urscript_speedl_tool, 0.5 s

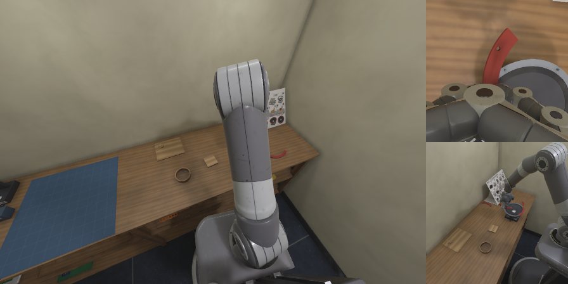R 168 690 609, 10 98 18, 93 -16 34, 6, tips 0 -24 167, 30 -52 59, 0 5 174, -30 -53 56. Base. Camera 864, 0 75 66, 100 0 0

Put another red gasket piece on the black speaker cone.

speedl(in_tool([-0.148, -0.032, 0.043, -0.05, 0.00, 0.02]), a=5)
rq_move(255)
set_thumb([0.000, 0.000, 0.000])
set_index([0.000, 0.000, 0.000])
set_middle([0.000, 0.000, 0.000])
set_ring([0.000, 0.000, 0.000])
set_base([0.000, 0.000, 0.000])
